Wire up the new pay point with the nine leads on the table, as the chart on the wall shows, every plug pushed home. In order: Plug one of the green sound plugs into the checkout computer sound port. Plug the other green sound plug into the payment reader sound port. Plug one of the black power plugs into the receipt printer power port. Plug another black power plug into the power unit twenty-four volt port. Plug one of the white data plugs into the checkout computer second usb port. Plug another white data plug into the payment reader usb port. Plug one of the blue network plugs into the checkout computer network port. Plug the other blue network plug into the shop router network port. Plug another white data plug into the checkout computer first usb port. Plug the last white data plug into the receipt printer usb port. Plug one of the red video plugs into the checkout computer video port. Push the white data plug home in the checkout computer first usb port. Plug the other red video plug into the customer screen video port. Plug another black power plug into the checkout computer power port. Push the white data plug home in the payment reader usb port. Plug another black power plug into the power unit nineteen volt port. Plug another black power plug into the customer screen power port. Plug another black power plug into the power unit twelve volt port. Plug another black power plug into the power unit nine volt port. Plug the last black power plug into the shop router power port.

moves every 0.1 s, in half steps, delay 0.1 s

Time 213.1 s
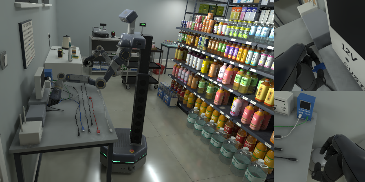C521 R385644756502594466400500493013t517527606i517567607m507544574r490540566l479539560e459648752 L353675581466594491476500597004t517467607i519441609m506455563r490457556l478458551e442636625

Lt500504501i499496500
Lt501505501i500496499
Lt500506500i499493498m500501505r500502503l501502502
Lt500502499i499496499m500502507r500501503l500501502
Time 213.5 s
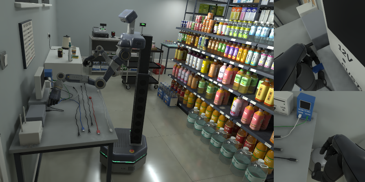C521 R384644756502594466400500493013t517527606i517567607m507544574r490540566l479539560e459648752 L352675581466593491476500597012t518472608i518436609m506455564r490457556l478458551e442635625

Lm500502507r500502506l501502506
Lm500500506r500501504l500501503
L502498501m500500505r500500502l501502503
L506486502r500500502l501501503
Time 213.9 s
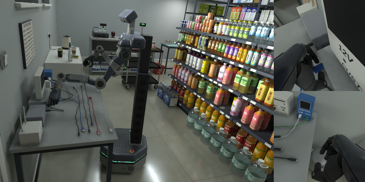C521 R385644756502594466400500493013t517527606i517567608m507544574r490540566l479539560e459648752 L353675581466593491476500597012t518473607i517433608m506457572r490459562l478461556e442635625

L512472504
L519466504r500500502l500500502
L523466506r500500502
L515478503l500499501
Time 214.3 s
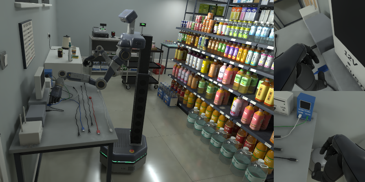C521 R385644756502594466400500493013t517527606i517567607m507544574r490540566l479539560e459648752 L356669582465593491476500597012t518473607i517433608m506457574r490459564l479461559e444637626

L506492502
Lr500501501
hold
hold
hold
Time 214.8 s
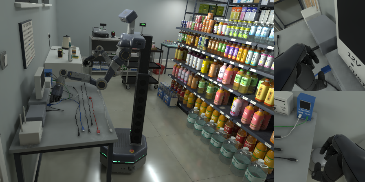C521 R385644756503594466400500493013t517527606i517567607m507544574r490540566l479539560e459648752 L356668582466593491476500597012t518473607i517433608m506457574r490460566l479461560e444637626

L521486508500504500500
L539476518500510500500
L539476521500520500500
L532480523500528500500
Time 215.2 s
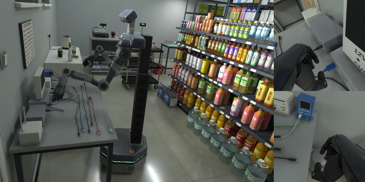C521 R385644756503594466400500493013t517527606i517567608m507544574r490540566l479539560e459648752 L362664585465593494484501599012t518472607i517433608m506457574r490460566l479461560e450641627

L528484525500534500500e546522501
L526486526500538500500
L526484526500538500500
L525484528500538500500
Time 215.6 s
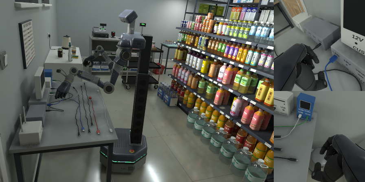C521 R385644756503594466400500493013t517527606i517567607m507544574r490540566l479539560e459648752 L368661591465594503511501599012t518472607i517433608m506457574r490460566l479461560e461646628

L526484526500538500500
L526484526500536500500
L526484526500536500500
L526486526500538500500
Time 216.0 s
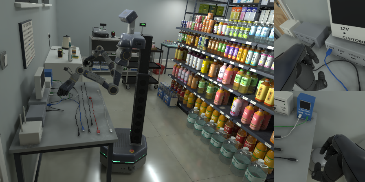C521 R385644756503594466400500493013t517527606i517567608m507544574r490540566l479539560e459648752 L373657598467594513539501592012t518472607i517433608m506457574r490460566l479461560e468648631

L526486526500538500500
L523484526500538500500
L523484526500538500500
L526484526500538500500
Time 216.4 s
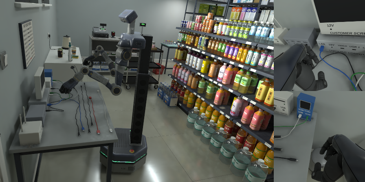C521 R385644756503594466400500493013t517527606i517567607m507544574r490540566l479539560e459648752 L378654604472594521564501577012t518472607i517433608m506457574r490460566l479461560e473649633

L526484526501536498500
L525484528501536498500
L525484528500538500500
L525486528500538500500
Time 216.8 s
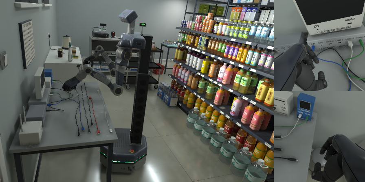C521 R385644756503594466400500493013t517527606i517567607m507544574r490540566l479539560e459648752 L384651610480594528583501556012t518472607i517433608m506457574r490460566l479461560e475649633

L525486528500538500500
L523484526500538500500
L523484526500538500500
L525484528501538498500
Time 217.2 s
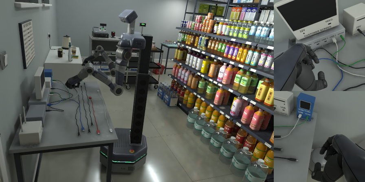C521 R385644756502594466400500493013t517527606i517567607m507544574r490540566l479539560e459648752 L389648616489594532595501530012t518472607i517433608m506457574r490460566l479461560e474649632

L525484528501538498500
L521486525500534500500
L514490515500520500500
hold
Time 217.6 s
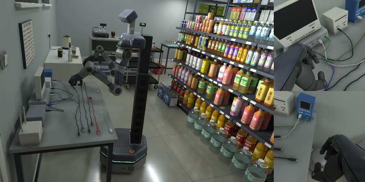C521 R385644756502594466400500493013t517527606i517567608m507544574r490540566l479539560e459648752 L393645621497594534600501508012t518472607i517433608m506457574r490460566l479461560e472649630

hold
L503500500
L503500500500500500500
hold
B500501502
B500504507
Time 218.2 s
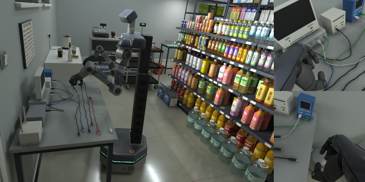C521 R384644756503594466400500493013t517527606i517567608m507544574r490540566l479539560e459648751 L394645621497594534600501507012t518472607i517433608m506457574r490460566l479461560e473649629

B500509515
B500514523
B500518531
B499522538
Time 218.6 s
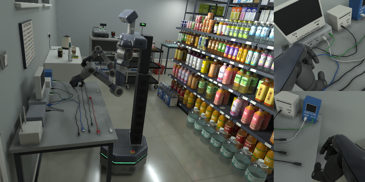C521 R381644743505594466401500486013t517527606i517567607m507544574r490540566l479539560e456648743 L399645609495594533599501514012t518472607i517433608m506457574r490460566l479461560e477649622

B499526545
B499530552
B498533558
B498536563
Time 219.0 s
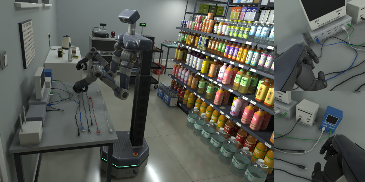C521 R377644711510594467404500471013t517527606i517567608m507544574r490540566l479539560e451648723 L416645582490594532596501529012t518472607i517433608m506457574r490460566l479461560e491649607

B498539568
B497542573
B497544576
B497545578
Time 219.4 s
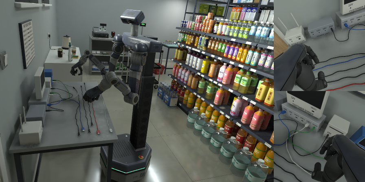C521 R380644666517594470413500451013t517527606i517567607m507544574r490540566l479539560e449648694 L446645548483594529587500549012t518472607i517433608m506457574r490460566l479461560e514649589

B497546580
B497547582
B497547583
B496547582
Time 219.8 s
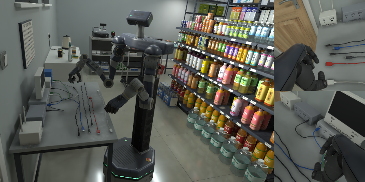C521 R395644617524594476428500431013t517527606i517567608m507544574r490540566l479539560e455648661 L488645519476594524572500569012t518472607i517433608m506457574r490460566l479461560e543649576

B496546581
B497545579
B497544576
B497542572
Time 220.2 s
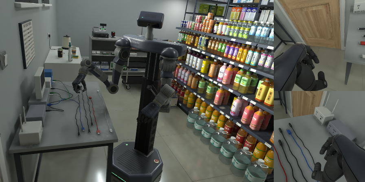C521 R421644574529594482446500416013t517527606i517567607m507544574r490540566l479539560e468648632 L535645502471594518553501585012t518472607i517433608m506457574r490460566l479461560e574649570

B498539568
B498536564
B498533559
B499530552
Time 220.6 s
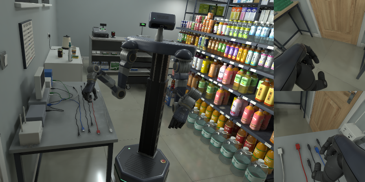C521 R449644545532594488464500407013t517527606i517567607m507544574r490540566l479539560e484648611 L575645496468594512535501594012t518472607i517433608m506457574r490460566l479461560e600649571

B500527545
B499523539
B499518532
B500513524
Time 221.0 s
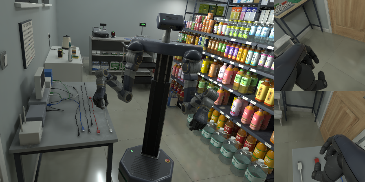C521 R469644530533594492476500403013t517527606i517567608m507544574r490540566l479539560e496648599 L600645497466594508524501597012t518472607i517433608m506457574r490460566l479461560e616649575

B500509516
B500505508
hold
hold
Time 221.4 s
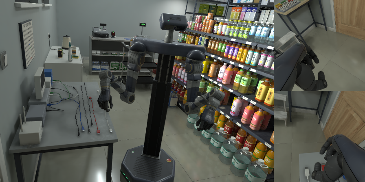C521 R474644526533594493479500402013t517527606i517567607m507544574r490540566l479539560e499648597 L606645497466594507521501598012t518472607i517433608m506457574r490460566l479461560e620649576

hold
hold
hold
R475516507500516500500t500499500i500501500
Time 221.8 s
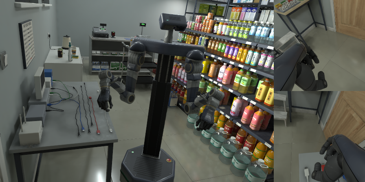C521 R474644526533594493479500402013t517527606i517567608m507544574r490540566l479539560e499648597 L606645497467594507521501598012t518472607i517433608m506457574r490460566l479461560e620649575

R450534511500530500500
R442540512498534499500
R442540512498536499500
R442540512500536500500
